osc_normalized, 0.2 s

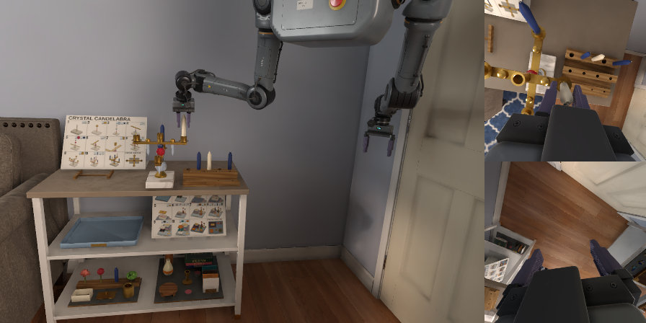R 533 -33 948, 0 0 -100, 0 -100 0, 94. L 25 690 1021, 22 26 -94, 77 -64 0, 32. Base. Camera -938 -453 1225, 75 61 -24, 64 -77 5

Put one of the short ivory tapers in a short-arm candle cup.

[0.000, 0.000, 0.000, 0.000, 0.000, 0.000, -1.00, 0.000, 0.000, 0.000, 0.000, 0.000, 0.000, 0.18, 0.000, 0.000, 0.000]
